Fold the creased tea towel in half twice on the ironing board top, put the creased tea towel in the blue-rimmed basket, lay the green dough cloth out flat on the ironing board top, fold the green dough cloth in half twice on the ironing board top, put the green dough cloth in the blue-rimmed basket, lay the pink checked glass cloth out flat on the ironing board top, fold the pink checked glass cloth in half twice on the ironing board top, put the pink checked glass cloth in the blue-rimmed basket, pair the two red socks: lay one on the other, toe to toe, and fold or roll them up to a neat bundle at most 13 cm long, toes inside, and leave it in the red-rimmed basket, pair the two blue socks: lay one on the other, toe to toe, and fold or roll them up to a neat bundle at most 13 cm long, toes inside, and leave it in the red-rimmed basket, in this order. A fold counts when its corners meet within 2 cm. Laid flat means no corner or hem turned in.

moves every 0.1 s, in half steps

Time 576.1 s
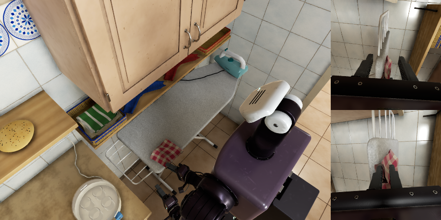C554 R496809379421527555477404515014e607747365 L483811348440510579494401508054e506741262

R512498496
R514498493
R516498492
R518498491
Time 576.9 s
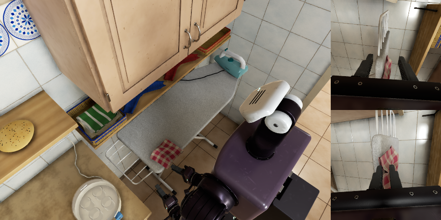C554 R504808376421528555477404515014e612746365 L483811348440510579494401508054e506741263

R535496502
R524496503
hold
hold
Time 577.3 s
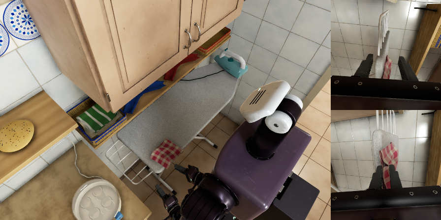C554 R508808376421528555477404515014e616746367 L483811348440510579494401508054e506741262

hold
hold
hold
R501500502
hold
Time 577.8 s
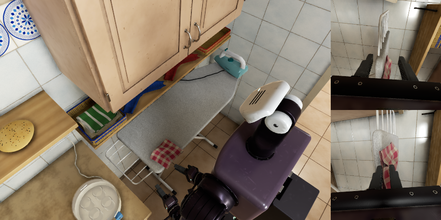C554 R508808376421527555477404515014e616746367 L483811348440510579494401508054e506741262

hold
hold
R513500507501500502507 L507500505
R522502516502500504516 L515500512
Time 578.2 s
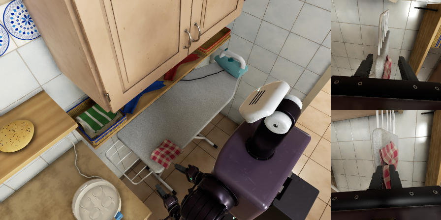C554 R509808377421527555478404515015e616746367 L484811349440510579494401508054e506741263

R530504523503500505500 L522502520e525506505
R534504527504500507517 L524504526e534508505
R533504526505498506500 L525502528e533508508
R530506523505500506504 L526502529e530508511
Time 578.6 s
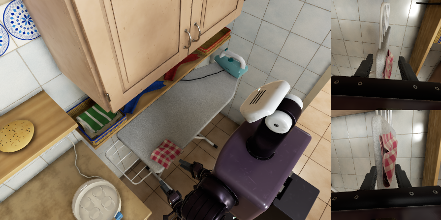C554 R516809383419521555482402512042e620745370 L489812355440510579494401508054e513743264

R524508521504500507500 L527504531e527510518
R522508520504500507505 L529504530
R521508523505500506500 L532504531
R516508523505500506505 L531502534
